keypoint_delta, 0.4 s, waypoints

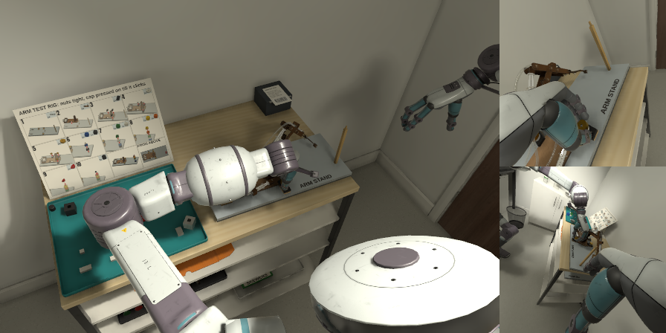R 605 793 903, -1 100 0, -100 -1 -1, 119, tips 21 -14 152, 30 130 154, 6 130 155. L 154 954 795, -1 100 0, -23 0 -97, 21, tips 23 -37 153, 34 -78 153, 9 -78 154. Base. Camera 1015, 3 75 67, 100 -4 0

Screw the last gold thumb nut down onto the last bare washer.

R500500500t500500500i500500500m500500500 L499499500495500526511499476t500476492i498510498m500510495 B500500500
